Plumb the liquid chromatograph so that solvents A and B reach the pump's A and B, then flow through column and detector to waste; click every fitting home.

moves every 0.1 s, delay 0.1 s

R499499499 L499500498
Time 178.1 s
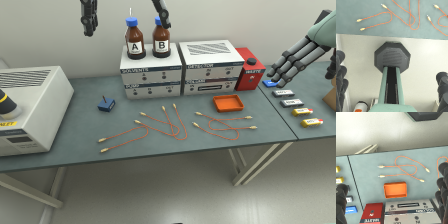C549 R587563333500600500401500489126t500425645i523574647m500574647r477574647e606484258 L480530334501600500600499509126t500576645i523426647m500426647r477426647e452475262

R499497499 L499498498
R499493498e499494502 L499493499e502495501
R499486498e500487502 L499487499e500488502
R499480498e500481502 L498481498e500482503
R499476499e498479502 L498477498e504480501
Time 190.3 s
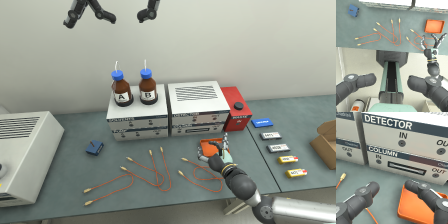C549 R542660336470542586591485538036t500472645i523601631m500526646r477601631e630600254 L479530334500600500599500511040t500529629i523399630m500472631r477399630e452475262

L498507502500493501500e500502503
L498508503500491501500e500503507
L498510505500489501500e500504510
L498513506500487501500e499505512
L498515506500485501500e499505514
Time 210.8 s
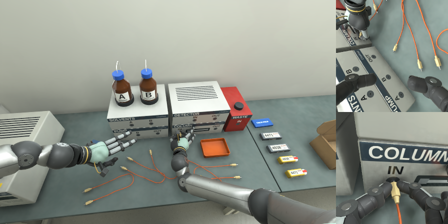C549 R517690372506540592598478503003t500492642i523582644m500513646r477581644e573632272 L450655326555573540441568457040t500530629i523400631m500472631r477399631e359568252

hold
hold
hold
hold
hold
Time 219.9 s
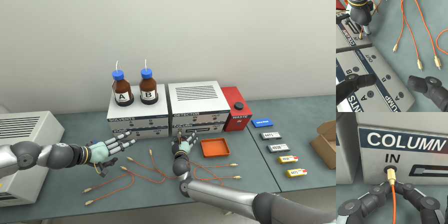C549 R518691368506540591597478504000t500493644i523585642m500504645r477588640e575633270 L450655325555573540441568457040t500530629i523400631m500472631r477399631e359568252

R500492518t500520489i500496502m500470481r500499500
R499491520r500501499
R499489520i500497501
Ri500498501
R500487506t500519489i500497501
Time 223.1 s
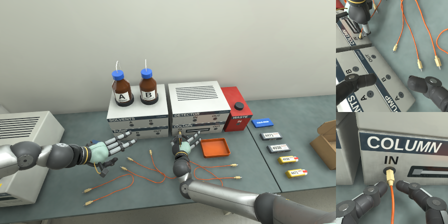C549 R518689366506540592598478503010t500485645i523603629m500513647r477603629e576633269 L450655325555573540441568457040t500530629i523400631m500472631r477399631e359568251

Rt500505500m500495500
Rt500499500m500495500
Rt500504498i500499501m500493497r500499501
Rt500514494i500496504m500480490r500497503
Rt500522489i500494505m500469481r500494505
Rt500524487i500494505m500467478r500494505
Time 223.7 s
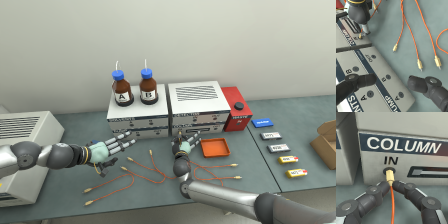C549 R518689366506540592598478503000t500489645i523601630m500507647r477601630e576633269 L450655325555573540441568457040t500530629i523400631m500472631r477399631e359568251

R500499502i500494505m500468479r500494505
R500499505i500494505r500494505
R500498507t500522488i500493505r500493505
R500498509r500493505
R500497512r500493504
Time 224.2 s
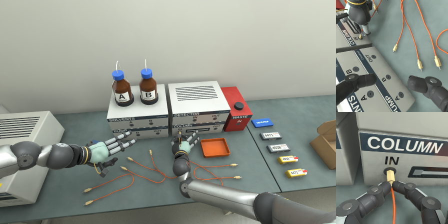C549 R518690367506540592597478504000t500490644i523593637m500507646r477593637e576633270 L450655325555573540441568457040t500530629i523400631m500472631r477399631e359568252

R500497513i500495503r500493504
R501496513i500495503r500493504
Ri500495503r500493504
hold
Ri500497501
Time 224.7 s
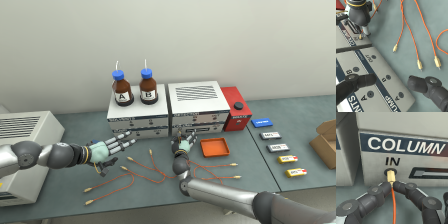C549 R517690369506540591597478504000t500491644i523585642m500508646r477583643e575633271 L450655326555573540441568457040t500530629i523400631m500472631r477399631e359568253

hold
R501495514i500497501r500499500
R500494516i500496502
R500493517
R500493518i500496502r500498501
hold
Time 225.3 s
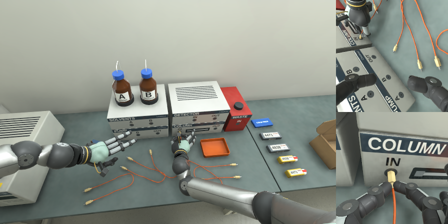C549 R517690369506541591597478504000t500492643i523579645m500508646r477579645e575633271 L450655326555573540441568457040t500530629i523400631m500472631r477399631e359568253

R501493518
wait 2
R501495512
R502496506
R502497502
R502498499e502499502
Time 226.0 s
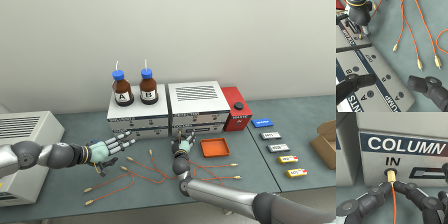C549 R518690368506540591597478504000t500491643i523577645m500508646r477577646e575633270 L450655326555573540441568457040t500530629i523400631m500472631r477399631e359568252

R502498498
hold
hold
hold
hold
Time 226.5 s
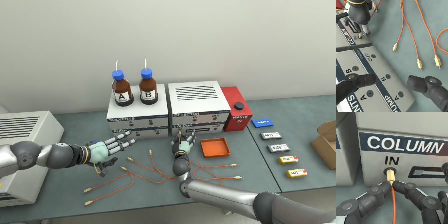C549 R518690367506540592597478504000t500491644i523577645m500507646r477577646e576633269 L450655325555573540441568457040t500530629i523400631m500472631r477399631e359568251

hold
R502498499
hold
hold
hold
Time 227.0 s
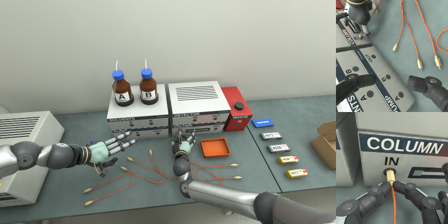C549 R518689367506540592598478504000t500491644i523577645m500507646r477577646e576632269 L450655325555573540441568457040t500530629i523400631m500472631r477399631e359568251

R502498498t500518491i500503499m500471483r500503499
R502498497t500504497i500512493m500489493r500512493 L502499500500501501500
Rt500488500i500516491m500511499r500514492 L506503504499502504500
R501499497t500482501i500521486m500519500r500519488 L512509510497503509500
R501496493t500482501m500521501r500513491 L520519519494506516500
R502493489t500488501i500510492m500514502r500511491 L528526528492509521500
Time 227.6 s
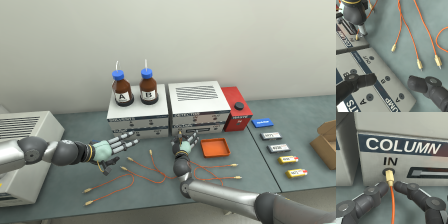C549 R518689367506539592598478503013t500483644i523593637m500514645r477592638e577633269 L452657327552577537436564458040t500530629i523400631m500472631r477399631e362569258

R503487484t500495500m500505500r500505496 L532529534491511524500e561514580
R504482478r500503498 L533530533490511525500e574523571
R508478473499498501500m500499500r500504496 L532530528490511523500e581524559
R513475471499495501500 L530529525490510520500e586516549
R524471469499491501500r500504497 L526530521491509516500
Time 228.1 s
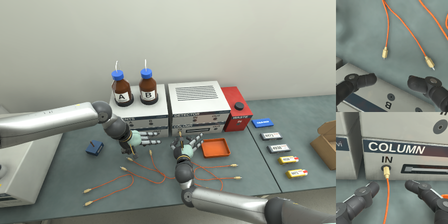C549 R521680355503541591598479506037t500472645i523603629m500526646r477599632e588631263 L468676345517598512408520467040t500530629i523400631m500472631r477399631e404579300

R534468468498486503500r500504496e574463490 L521531517492507513500
R539467468498484503500e581447491 L513525511495504509500
R540467468499483503500e576436489 L508517507498502505500
R531473474500486503500r500501499e558442490 L502509503
R519482482501490503500
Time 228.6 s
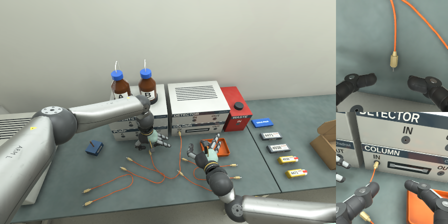C549 R536665340480543588594483529036t500472645i523603629m500526647r477602629e620610258 L475689352500600500403500474040t500530629i523400631m500472631r477399631e428583306

R509490491501494502500
R502497497
hold
hold
hold
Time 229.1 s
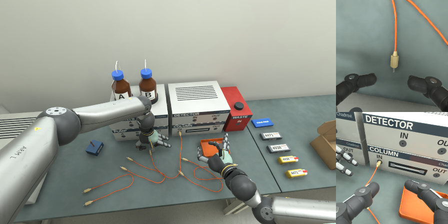C549 R542660336470542586591486538036t500472645i523603629m500526647r477603628e630598257 L475690353500600500403500474040t500530629i523400631m500472631r477399631e430583307

hold
L498499498
R497500499 L497499498
hold
hold
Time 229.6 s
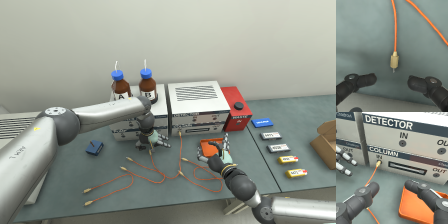C549 R542660336470542586591486538036t500472645i523603629m500526647r477603628e630599257 L475690352500600500403500474040t500530629i523400631m500472631r477399631e429583307

L499499499
hold
L499501499t500498500i500498498m500502499r500498498
L498508499t500495500m500506499
L498516498
L499519498t500496500i500497497m500505500
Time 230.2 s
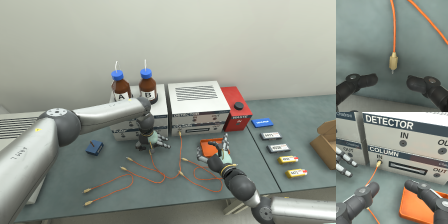C549 R542660336471542586591486538036t500472645i523603629m500526647r477603629e629599257 L475692352500600500403500474034t500527629i523400632m500475631r477400632e429584306

L499518499t500497500m500505500
L499514499m500505500
L499510498t500497500m500505500
L499506499t500497500m500505500
L499503499t500496500m500505500
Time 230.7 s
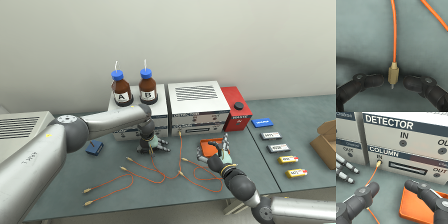C549 R542660336471542586591486538036t500472645i523603629m500526647r477603629e629599257 L474700352500600500403500475023t500523629i523401632m500482630r477400632e433589305

Lt500496500m500505500
R499499499 Lt500496500m500505500
Lt500496500m500505500
Lt500496500m500505500
Lt500496500m500505500
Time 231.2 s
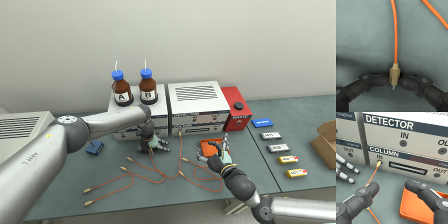C549 R542660336471542586591486538036t500472645i523603629m500526647r477603629e629599257 L475701352500600501403500475011t500518629i523400632m500489630r477400631e433589305

Lt500501500m500501500
Lt500499499i500498498m500503498r500498498
Lt500498498i500501500m500504497r500501500
Li500502502r500503502
Lt500496499i500503502m500505498r500503503
L498498498i500503502r500503502
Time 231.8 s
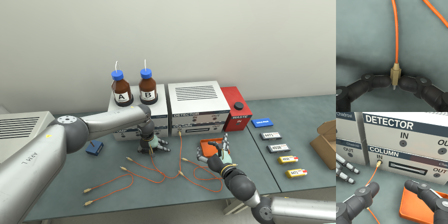C549 R542660336471542586591486538036t500472645i523603629m500526647r477603629e629599257 L475700353501600501403501475008t500517628i523402633m500492629r477402633e433589305

L497495498i500503502r500502502
L498491498t500497499i500506504
L499486499t500496499i500507505m500506498r500505503
L499484499i500507504m500507497r500504503
L499484499t500495498i500507504m500508496r500505503
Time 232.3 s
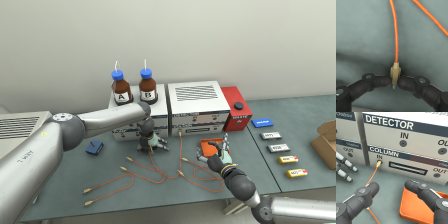C549 R542660336471542586591486538036t500472645i523603629m500526647r477603629e629599257 L474696352500600501403500474005t500516628i523408638m500493631r477407637e431588305

L499489499t500494498i500507504m500509495r500507504
Li500506504r500507504
Li500506503r500507504
Li500506503r500507504
L500498498
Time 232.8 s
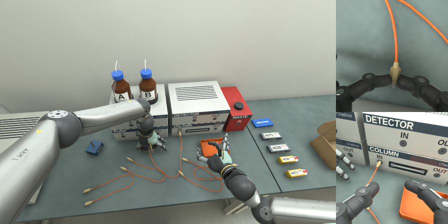C549 R542660336471542586591486538036t500472645i523603629m500526647r477603629e630599257 L474693352500600500403500474005t500515629i523418643m500493631r477415642e430585306

L501491497501500499500i500503502r500505502
R498499498 L502482496502499497500
R491497496499499501500 L503471493505497492500r500503501
R482495492497497504500 L506464490508495487500e450489491
R469491487496495508500 L507466487512493480500
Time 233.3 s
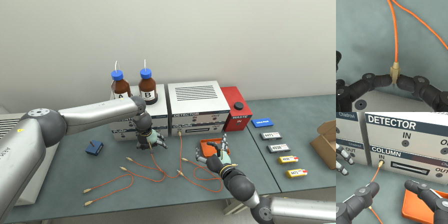C549 R539660335469542585591488539036t500472645i523603629m500526647r477603628e629599256 L476683350508599506405509472005t500515629i523422645m500493631r477422645e420583305

R457488482494493511500 L510471484515492474500
R450486479493492513500 L511476482516492469500
R449486479492491513500e491508510 L513478483517492467500
R450488481493491513500e488510513 L513480483517492465500
R454492485494492512500 L514481485516493465500
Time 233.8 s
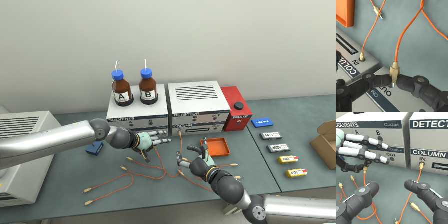C549 R513653325447543573584515552036t500472645i523603629m500526647r477603629e625604261 L485667342556573540433568470005t500515629i523422645m500492631r477422645e382590278

R461497495495494509500 L513482485514494465500e482526453
R470502505497497505500 L512483487513495467500e493526463
R482505508499499502500 L508488491511496476500e501523475
R490504507500499501500 L505494493508498484500
R497502504 L503497496504499491500
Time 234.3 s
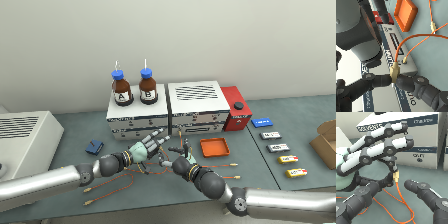C549 R498653326439541568579526556036t500472645i523603629m500526647r477603629e618611265 L490659337577531556474595483005t500515629i523422645m500492631r477422645e378601262

L502499497
hold
hold
hold
hold
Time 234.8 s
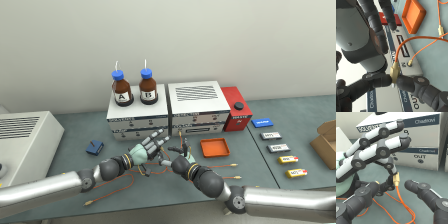C549 R498654326438541567579526556036t500472645i523603629m500526647r477603629e617611266 L491659337578526557479597485005t500515629i523422645m500492631r477422645e378603260

L501500500
R501500499 L502501500
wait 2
L500499499
hold
R499502502t500503500m500497500
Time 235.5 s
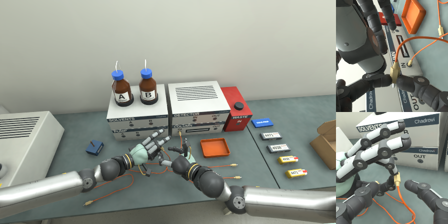C549 R498654326438541567579526556036t500472645i523603629m500526647r477603629e617611266 L491659337578526556479597485005t500515629i523422645m500492631r477422645e379604260

R499507506499500501500t500505500m500495500
R497510510
R495510511499500501500t500504500m500495500 Lm500510493
R494508509t500504500m500495500
R494504506t500504500m500495500
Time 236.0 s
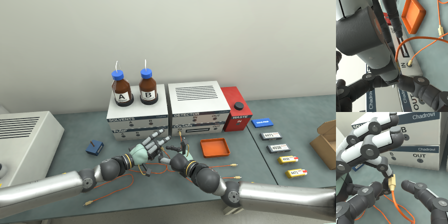C549 R496659331438541567578528556025t500478645i523603629m500520647r477603629e614612268 L491659337578526556479597484005t500515629i523422645m500493631r477422645e379604260

R497502503t500504500m500495500
Rt500504500m500495500
R500499499t500504500m500495500
Rt500504500m500495500 L500499499
Rt500504500m500495500
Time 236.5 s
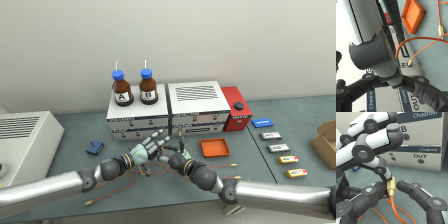C549 R495660332438541567578528556012t500483645i523603629m500513647r477603629e613613269 L491659337578526557479597485005t500515629i523422645m500493631r477422645e379604260

Rt500504500m500495500
Rt500504500m500495500
Rt500507497i500499501m500488494r500499502
Rt500521489i500497503m500467479r500496504
Rt500533478i500494505m500453460r500494505
Rt500536476i500492506m500452456r500492507
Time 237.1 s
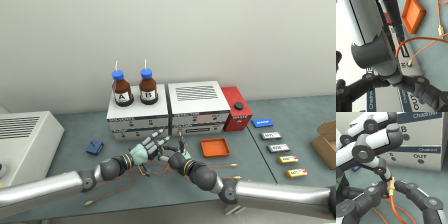C549 R495660332438541567578528556005t500486644i523601631m500509646r477601631e613613269 L491659337578526556479597485005t500515629i523422645m500493631r477422645e379604260

Ri500493505m500451456r500492506
Ri500494505r500495504
R500499499i500493504r500496503 Lt500497499m500505497
R500499500i500493504r500496503 L499500500t500500501m500501500
R499499500i500496503r500497502 L499500501t500501500m500499500
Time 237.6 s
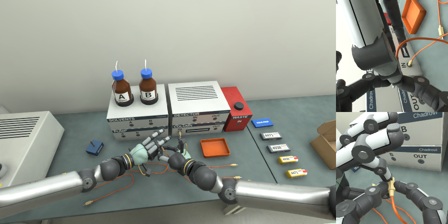C549 R495660332438541567578528556004t500487644i523593637m500509646r477592638e613613269 L491659337578526557479597485005t500515629i523422645m500493631r477422645e379604260

hold
R500499499 Lt500502499m500499499
Lm500499500
L498498497t500506500i500498499m500494500r500498499
L495497495t500508500i500487493m500488500r500488494
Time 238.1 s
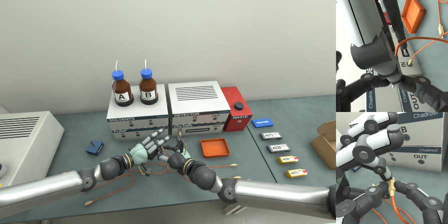C549 R495660333438541567578528556004t500487643i523588640m500509646r477587642e613613269 L491659337578526557479597485009t500517629i523422645m500491631r477422645e379603260

R499502501500502499500 L488495491500500501500t500511500i500486492m500486500r500486492
R497507505500505497500 L480494487499500502500t500511500i500486492m500487500r500486492
R495515512500510494500e475519503 L471493485497501505500t500509501i500489492m500490500r500487491
R491525520501516491500e457529503 L463494485493501509500t500505501i500490492r500490492
R489532526502521489500e439537501 L456494488490500514500t500501500i500492493r500492493
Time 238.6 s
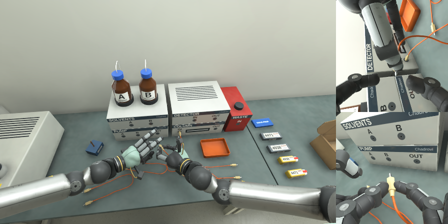C549 R494663336445544571583524549004t500488643i523589640m500509646r477587642e608618269 L482657332577530556475595483036t500529629i523406636m500475631r477406636e372597255

R488536528503523488500e425536500 L453495489488500517500r500495496
R488536528505522489500e421529500 L452496490487500519500i500497497
R490533527506520491500e423519500 L455496491487501519500
R493528526505516493500e435510501 L462497493489501516500
R496520525504510496500e455502504 L474497495492500511500
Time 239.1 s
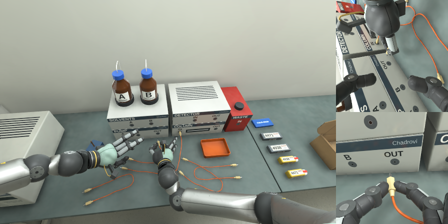C549 R489682351484545588599505515004t500488643i523589640m500509646r477587642e572633270 L458655327563563546449578463041t500530629i523398629m500472631r477397629e361577249

R498514520502504498500 L486498497495500507500
R500509514 L496499498
R501504507
hold
R500499499
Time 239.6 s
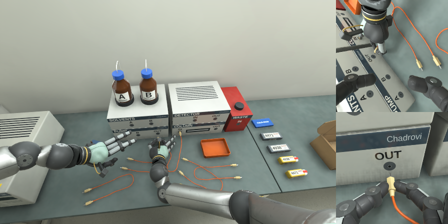C549 R488690361494542590600500506004t500488643i523589640m500509646r477587642e558634271 L449655325555573540441568457041t500530629i523398629m500472631r477398629e360573248

hold
hold
hold
hold
R502498500 L502498499
hold
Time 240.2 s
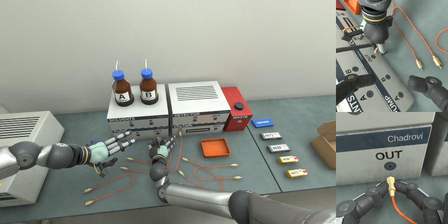C549 R487690361494542590600500507004t500488643i523589640m500509646r477587642e558634271 L449655325555573540441568458041t500530629i523398629m500472631r477398629e360573248

L502498500
hold
hold
R500500502501501500500
R500500504501502500500
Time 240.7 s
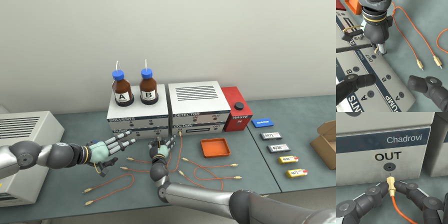C549 R488690361494542590600500506004t500488643i523589640m500509646r477587642e558634271 L450655325555573540441568458041t500530629i523398629m500472631r477398629e360573248

R500499506502502500500
R500499506502502500500
R500499506
R500499506
R500499506
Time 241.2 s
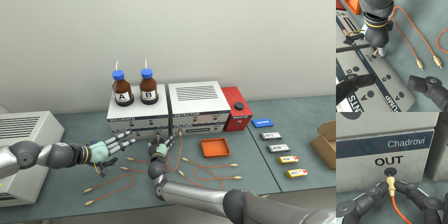C549 R487690364497540591600500503004t500488643i523589640m500509646r477587642e554633272 L450655325555573540441568458041t500530629i523398629m500472631r477398629e360573248

R500498506
R499497508
R499497510
L501500500
R500497508
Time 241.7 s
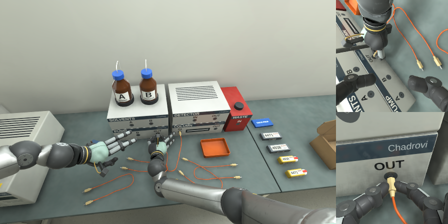C549 R486690367497541591600499503003t500488643i523589640m500509646r477587642e553633273 L450655325555573540441568458041t500530629i523398629m500472631r477398629e360573249

hold
R500497507
hold
R500498504
R501499501
R501499501
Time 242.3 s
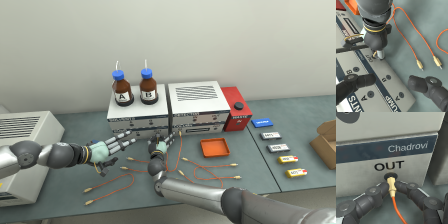C549 R486690367497541591600500503003t500488643i523589640m500509646r477587642e553633273 L450655326555573540441568458041t500530629i523398629m500472631r477398629e360573249

hold
R500498501
hold
Rt500526485m500459469
Rt500509496m500483493r500501500
R500498500t500499500m500499500
Rm500499500
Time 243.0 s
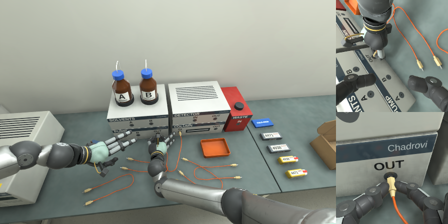C549 R487690367497540591600500503004t500488643i523589640m500510646r477587641e553633273 L450655325555573540441568458041t500530629i523398629m500472631r477398629e360573249

Rt500499500m500500499
hold
R501499498t500497500m500501499
R502500491e504500500
R503501484
